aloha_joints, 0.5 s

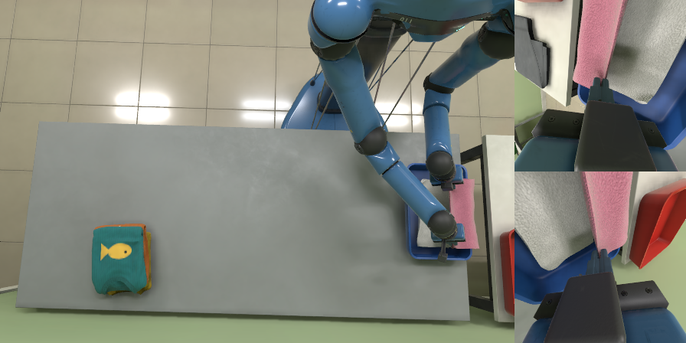R joints -38 39 57 17 -64 -143, 588 260 91, 25 54 -81, -3 84 55, 4. L joints -13 -9 124 -37 -108 -3, 396 270 90, 18 54 -82, 0 -84 -55, 3. Torso joints 652. Base. Camera 580 -413 1452, -17 1 -99, 1 100 1
[-0.235, -0.158, 2.170, -0.638, -1.879, -0.060, 0.04, -0.667, 0.674, 0.998, 0.302, -1.109, -2.488, 0.04, 0.652, 0.000, 0.000, 0.000]

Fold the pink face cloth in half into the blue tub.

[-0.346, -0.140, 2.083, -0.593, -1.904, 0.085, 0.03, -0.610, 0.623, 1.026, 0.321, -1.168, -2.535, 0.01, 0.652, 0.000, 0.000, 0.000]
